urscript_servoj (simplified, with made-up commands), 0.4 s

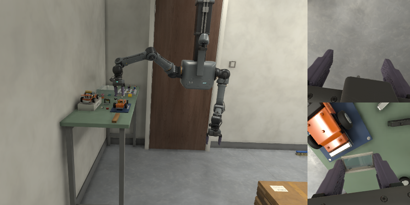R joints 131 35 106 74 68 41 -2, 316 -721 938, 7 11 -99, -30 -95 -12, 55. L joints 6 -2 -18 88 -3 -94 21, 451 107 583, 0 0 -100, 0 -100 0, 94. Torso joints 285. Base. Camera 2078 -379 1325, -97 -2 -25, -3 100 5
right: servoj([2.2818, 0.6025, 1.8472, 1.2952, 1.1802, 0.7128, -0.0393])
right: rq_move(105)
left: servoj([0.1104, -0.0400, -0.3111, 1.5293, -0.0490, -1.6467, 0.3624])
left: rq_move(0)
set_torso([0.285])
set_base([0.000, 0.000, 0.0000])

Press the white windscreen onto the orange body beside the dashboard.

right: servoj([2.4605, 0.6290, 1.8297, 1.5279, 1.2059, 0.3178, -0.4023])
right: rq_move(132)
left: servoj([0.1090, -0.0395, -0.3126, 1.5282, -0.0486, -1.6444, 0.3634])
set_torso([0.286])
set_base([0.000, 0.000, -0.0001])
